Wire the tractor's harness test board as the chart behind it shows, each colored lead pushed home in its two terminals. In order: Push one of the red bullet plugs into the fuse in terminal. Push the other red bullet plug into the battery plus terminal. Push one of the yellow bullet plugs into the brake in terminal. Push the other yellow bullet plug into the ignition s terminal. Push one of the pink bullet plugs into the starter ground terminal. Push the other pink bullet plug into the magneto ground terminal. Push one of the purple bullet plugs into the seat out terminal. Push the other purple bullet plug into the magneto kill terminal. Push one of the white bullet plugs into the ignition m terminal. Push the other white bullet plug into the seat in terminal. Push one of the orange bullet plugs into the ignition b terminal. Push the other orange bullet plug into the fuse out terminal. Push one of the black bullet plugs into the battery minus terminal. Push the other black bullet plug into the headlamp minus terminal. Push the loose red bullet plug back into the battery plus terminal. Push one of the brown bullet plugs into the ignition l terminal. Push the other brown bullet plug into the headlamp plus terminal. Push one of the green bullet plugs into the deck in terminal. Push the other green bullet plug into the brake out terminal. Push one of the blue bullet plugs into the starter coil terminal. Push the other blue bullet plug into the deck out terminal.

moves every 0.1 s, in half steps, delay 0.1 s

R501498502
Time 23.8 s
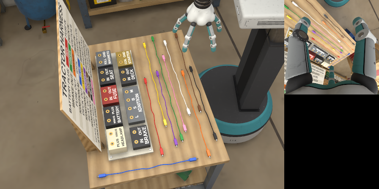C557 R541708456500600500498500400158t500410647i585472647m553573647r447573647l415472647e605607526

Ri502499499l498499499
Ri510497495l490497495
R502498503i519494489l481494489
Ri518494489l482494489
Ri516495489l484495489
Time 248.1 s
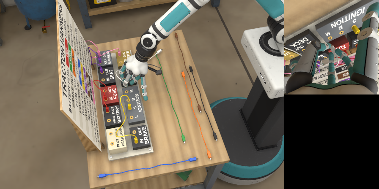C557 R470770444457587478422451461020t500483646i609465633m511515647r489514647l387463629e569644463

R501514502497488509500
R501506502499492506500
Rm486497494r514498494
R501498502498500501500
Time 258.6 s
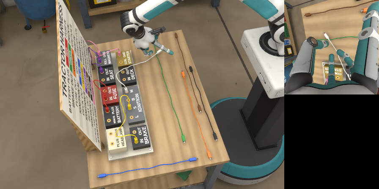C557 R499768498537587532434549443037t500473646i610464632m515521646r484521646l391465633e558656473

R525550544516494484500
R517538525515494487500
R509524510512494489500
R505510504507496493500
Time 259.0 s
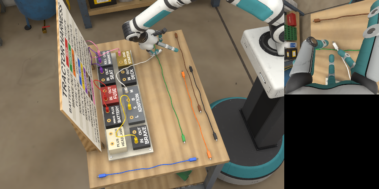C557 R503777507545578543443562446039t500472647i612464629m516522646r484522646l391465632e553664474

R503502501
R503500501
hold
hold
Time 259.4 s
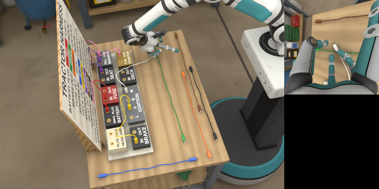C557 R504778507547576545445565447039t500472647i613464629m516522646r484522646l391465632e553665473

hold
R509502506498502501500
R517508510499504503500
R517516510
R509524506
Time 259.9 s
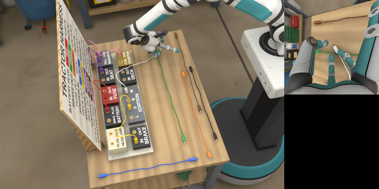C557 R506780509546577544443564448039t500472647i613464629m516522646r484522646l391465632e553664474

R504528502
R500524500
R500516500498500501500
R503510501
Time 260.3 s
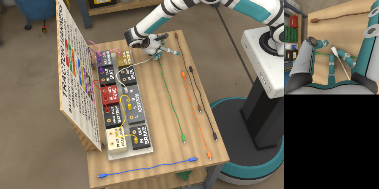C557 R506786509546577543443564448038t500472647i613464629m516522646r484521646l391465632e551667475

hold
hold
R506504501t500502500m499500501
R506508501t500505500m497497500r502499501
R506508501
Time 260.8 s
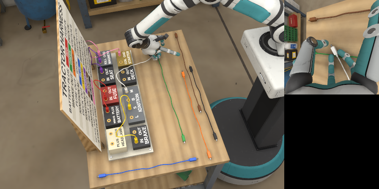C557 R506786509546578543443563447034t500474647i613464629m515519646r484519645l391465632e551668475

R506508501t500505500m497498501
R505506504t500504500m497498501r503501502
Rr503501502
R507504503t500502500m500503501r503501502
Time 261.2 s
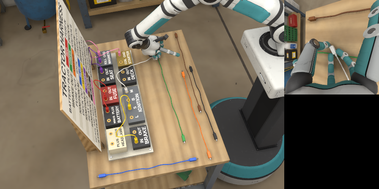C557 R506787509546578543443563447023t500480647i613464629m513515646r487514645l391465632e551668475

Rt500502499m498500500r501503501l497499497
Rt500507497i497501503m495497498r503500499l499499499
Rt500511495i494501505m493493496r506497497l502500502
Rt500510495i494502505l505501504
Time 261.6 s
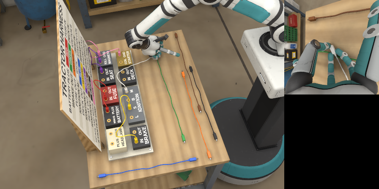C557 R506787509546578543443563447017t500486644i610464631m512513645r487512644l391464633e551668475

Rt500495503i502499498m500503502r502503503l496499496
Rm500506502r501505503
Rt500491504m499507502r502506503
Rm498506501r502507503
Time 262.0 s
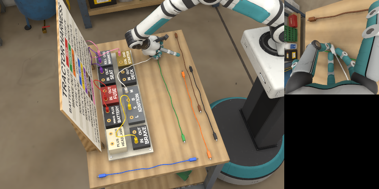C557 R506787509546577543443563447020t500482647i612464630m513513646r488512645l388464630e551668475

Rm498506501r502507503
Rm497506501r502508503
Rm497506501
Rt500501500m498504501r502506502
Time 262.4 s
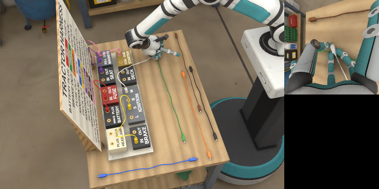C557 R506787509546577543443563447022t500481646i612464629m513514646r488513646l387463629e551668475

R503500501t500502499m497501499r503501500
R503496501t500507497i497501503m495496498r505497498l503501503
R503488501t500512494i494502505m492492495r508493495l506502505
R503480501t500513493m490490493r510491493l506502505
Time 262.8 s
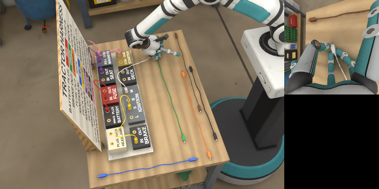C557 R506785509546577543443563447012t500490642i609465633m512511645r489509645l391465632e551667475

R501472502t500507495i494502505m491492494r508493494l506502505
R500470500t500490506i505498496m498504502r500506503l495498496
R500468500t500488507m499506503r499509504l494498495
R503468501m499507503r499510504
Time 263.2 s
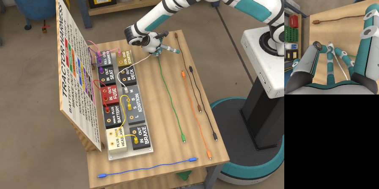C557 R506779509546577543443563447019t500484646i611464630m513513647r487513647l388464630e553664475

R503474501m497505501r502507502
R503482501i501500499m496503500r503505501
R503490501r504503501
Rm496500499r504501499
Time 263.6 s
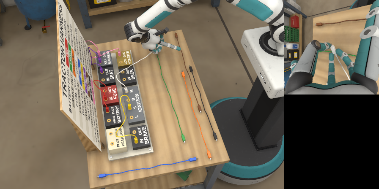C557 R506776509546577543443563447025t500483646i612464630m512517648r487518649l387463629e555661474

Rm496499499r505500499
R500498500m495498498r505498498
Ri502499498m495497498r505498498
Rr506497498
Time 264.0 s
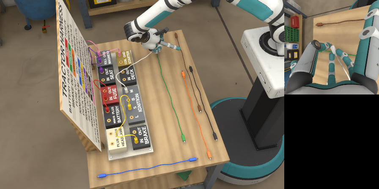C557 R506776509546577543443563447024t500483646i611464631m512517648r487518648l387463629e555661474

Rm495496497r506497497
R497486495496504505500i501500499m494496497r506496497
R487470487489508512500r506496497
R473456475482512520500m493497497r506497497
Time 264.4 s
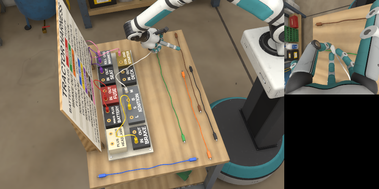C557 R504772507543582537437557447021t500483646i612464630m512515647r488515647l387463629e556659475

R457452461480514523500r507497497
R444450449481514525500m493498497
R433450439480514528500i502499498
R430452436480514528500m492498497r508498497
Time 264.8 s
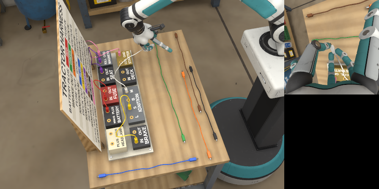C557 R492763496531593522424538447020t500483646i611464631m512514647r488514647l387463629e560653474

R430454436480514528500
R429456434480514528500i501500499
R429456434483514528500r509499497
R429460434484514530500m491498497
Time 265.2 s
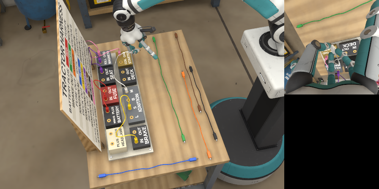C557 R475754481512599507413514452020t500483646i612464630m512514647r488514647l387463629e562652471

R429462434484514530500
R428464436484514530500m491499497
R426468434485514532500i502499498r510499497
R425482435488514532500m490499497
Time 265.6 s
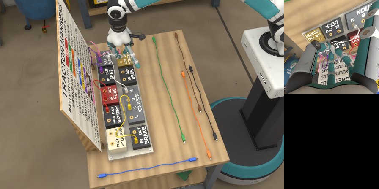C557 R458746466490599496408489462020t500483646i611464631m512514647r488514647l387463629e561652468

R424498438488514532500
R439534457488514532500
R463576481489514534500r511499497
R483588497489514534500
